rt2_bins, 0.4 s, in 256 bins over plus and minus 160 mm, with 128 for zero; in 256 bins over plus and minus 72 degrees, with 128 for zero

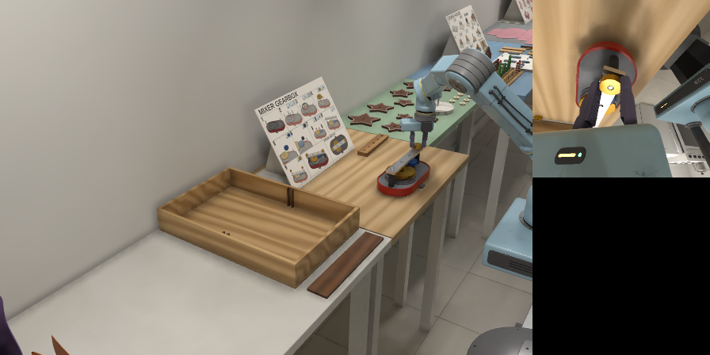R 499 -69 954, 0 0 -100, -82 -57 0, 28. Base. Camera -121 1568 1702, 56 -70 -46, -79 -61 -4

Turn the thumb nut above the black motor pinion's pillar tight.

0 128 128 128 128 128 128 112 128 128 128
